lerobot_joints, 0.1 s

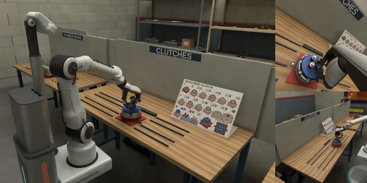R joints -21 -16 130 -43 41 39, 509 116 119, 2 -2 -100, 99 -14 3, 2, tips 24 49 154, 26 81 156, 9 62 106, -14 57 94, -30 55 85. Torso joints 389. Base. Camera -379 -932 755, 62 69 -36, 75 -66 2
{"j1.pos": -20.9, "j2.pos": -16.2, "j3.pos": 130.5, "j4.pos": -42.9, "j5.pos": 41.1, "j6.pos": 39.5, "grip.pos": 1, "thumb_x.pos": 24.4, "thumb_y.pos": 48.5, "thumb_z.pos": 154.3, "index_x.pos": 25.7, "index_y.pos": 81.1, "index_z.pos": 156.5, "middle_x.pos": 9.2, "middle_y.pos": 61.9, "middle_z.pos": 105.5, "ring_x.pos": -14.0, "ring_y.pos": 56.9, "ring_z.pos": 93.7, "little_x.pos": -30.0, "little_y.pos": 55.2, "little_z.pos": 84.6, "t1.pos": 388.7, "forward.pos": 0.0, "left.pos": 0.0, "turn_left.pos": 0.0}

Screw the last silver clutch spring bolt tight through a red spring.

{"j1.pos": -22.8, "j2.pos": -14.5, "j3.pos": 128.7, "j4.pos": -47.3, "j5.pos": 47.2, "j6.pos": 47.3, "grip.pos": 0, "thumb_x.pos": 25.9, "thumb_y.pos": 63.5, "thumb_z.pos": 147.1, "index_x.pos": 28.2, "index_y.pos": 67.5, "index_z.pos": 148.5, "middle_x.pos": 9.2, "middle_y.pos": 60.8, "middle_z.pos": 100.5, "ring_x.pos": -14.0, "ring_y.pos": 56.9, "ring_z.pos": 89.6, "little_x.pos": -29.5, "little_y.pos": 55.7, "little_z.pos": 80.5, "t1.pos": 388.6, "forward.pos": 0.0, "left.pos": 0.1, "turn_left.pos": 0.0}
